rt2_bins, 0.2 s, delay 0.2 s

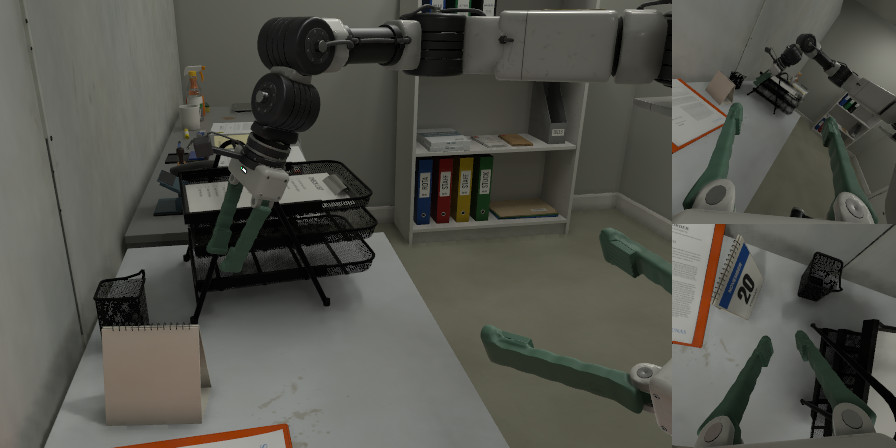R 806 -300 176, 40 -4 -91, 39 -90 21, 37. L 518 163 322, 34 -94 -7, -85 -33 40, 124. Camera 761 580 561, -13 -92 -36, -99 15 -1

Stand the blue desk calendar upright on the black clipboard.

0 136 140 129 134 122 117 128 128 128 128 128 128 128 0
